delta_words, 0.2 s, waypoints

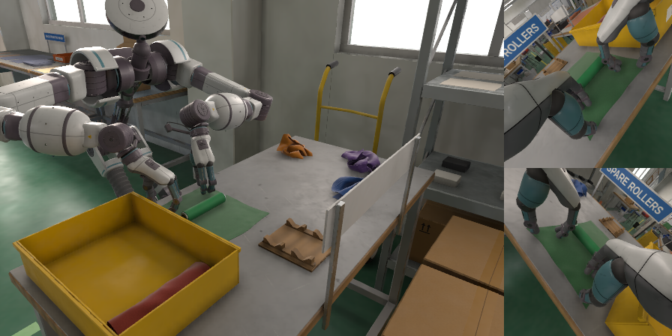R -278 591 993, 0 100 0, 97 0 -26, 39, tips 21 28 153, 30 88 155, 6 88 154. L -168 588 1125, 0 100 0, -43 0 90, 40, tips 21 -28 153, 30 -88 155, 6 -89 154. Base. Camera 1465, 0 42 91, 100 -1 0

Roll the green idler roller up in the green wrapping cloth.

R right 1 down 4 near 1 open 1t500500500i500500500m500500500 L right 1 down 6 tipaway 1t500500500i500500500m500500500 B500500500
